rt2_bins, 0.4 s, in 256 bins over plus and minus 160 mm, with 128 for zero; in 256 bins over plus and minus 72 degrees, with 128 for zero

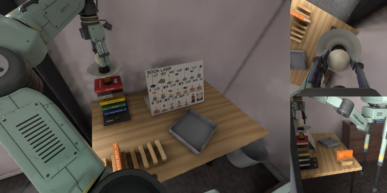R 781 -1 377, 0 0 -100, 89 45 0, 55. Base. Head -20 44. Camera 233 -27 623, 68 -24 -70, -33 -94 0

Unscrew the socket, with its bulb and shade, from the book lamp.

0 128 128 128 128 128 130 152 128 128 128 128 128
